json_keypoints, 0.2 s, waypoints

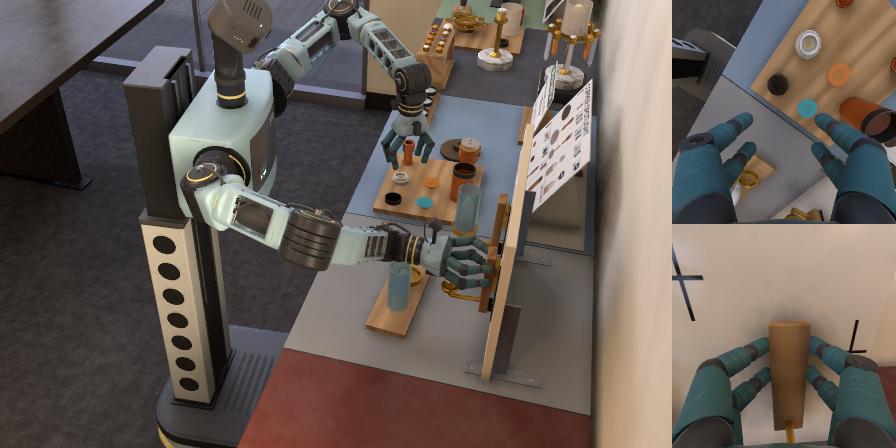R 626 -185 964, 99 -14 1, -14 -99 -1, 33, tips 19 -19 128, 19 30 132, -19 30 132, -19 -20 129. L 420 232 930, 0 0 -100, 84 54 0, 64, tips 19 40 131, 19 -40 131, -19 -39 131, -19 40 131. Base. Camera 526 -1338 1950, -14 77 -62, 98 18 0
{"right": {"points": [507.4, -168.1, 963.8, 629.9, -158.9, 964.6, 622.4, -211.4, 964.3], "thumb": [19.2, -19.3, 128.1], "index": [18.6, 29.9, 131.8], "middle": [-18.6, 29.8, 131.7], "ring": [-18.6, -19.5, 129.5]}, "left": {"points": [420.3, 232.8, 1050.4, 455.6, 254.9, 930.3, 385.0, 210.0, 930.4], "thumb": [18.6, 39.8, 131.2], "index": [18.6, -40.1, 131.0], "middle": [-18.6, -39.5, 131.4], "ring": [-18.6, 39.7, 131.4]}, "base": [0.0, 0.0, 0.000]}

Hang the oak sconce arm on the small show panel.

{"right": {"points": [506.3, -167.4, 957.1, 627.8, -165.4, 957.8, 622.5, -202.9, 957.6], "thumb": [19.3, 2.2, 118.3], "index": [17.6, -10.5, 115.6], "middle": [-19.6, -10.4, 115.5], "ring": [-19.6, 15.3, 107.7]}, "left": {"points": [420.3, 233.0, 1050.5, 455.6, 255.1, 930.4, 385.0, 210.2, 930.6], "thumb": [18.6, 39.9, 130.3], "index": [18.6, -39.9, 131.4], "middle": [-18.6, -40.7, 131.5], "ring": [-18.6, 40.0, 131.4]}, "base": [0.1, 0.1, 0.001]}
